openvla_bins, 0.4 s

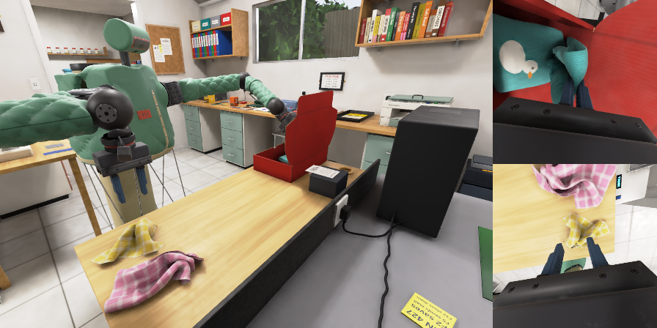R -288 74 570, 3 92 39, -69 30 -66, 44. L 277 -141 1155, 56 79 -23, 45 -53 -72, 7. Base. Camera 468, -2 -92 -39

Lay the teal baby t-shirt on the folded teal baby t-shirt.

128 128 128 128 128 128 102 118 135 142 123 130 123 14 128 128 128
